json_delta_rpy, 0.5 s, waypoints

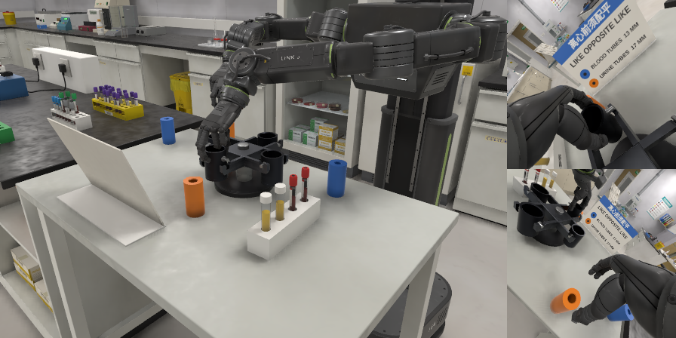R 414 -333 940, 0 0 -100, 97 25 0, 66, tips 13 0 105, 20 78 106, 5 79 105, -8 34 56, -18 33 50. L 632 -92 912, 0 -1 -100, -99 -12 0, 46, tips 13 -10 104, 20 -68 106, 5 -69 105, -9 -36 47, -18 -35 43. Base. Camera 1102 586 1241, -59 -69 -41, -75 66 -1

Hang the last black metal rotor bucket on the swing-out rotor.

{"right": {"position": {"x": -0.2, "y": 0.0, "z": 0.0}, "grip": 0.82, "thumb": {"thumb_x": 0.1, "thumb_y": -0.2, "thumb_z": 0.0}, "index": {"index_x": 0.0, "index_y": -0.2, "index_z": 0.0}, "middle": {"middle_x": 0.0, "middle_y": 0.2, "middle_z": 0.0}, "little": {"little_x": 0.0, "little_y": 0.0, "little_z": -0.5}}, "left": {"position": {"x": -0.3, "y": 0.3, "z": -17.5}, "rotation": {"roll": 0.0, "pitch": -0.1, "yaw": 0.0}, "grip": 0.39, "thumb": {"thumb_x": -0.1, "thumb_y": -11.1, "thumb_z": -1.1}, "index": {"index_x": -0.5, "index_y": 5.8, "index_z": -0.4}, "middle": {"middle_x": -0.1, "middle_y": 6.0, "middle_z": -1.0}, "ring": {"ring_x": -0.2, "ring_y": -0.3, "ring_z": -0.1}, "little": {"little_x": 0.3, "little_y": 0.0, "little_z": 0.0}}, "base": {"forward": 0.0, "left": -0.1, "turn_left": 0.0}}
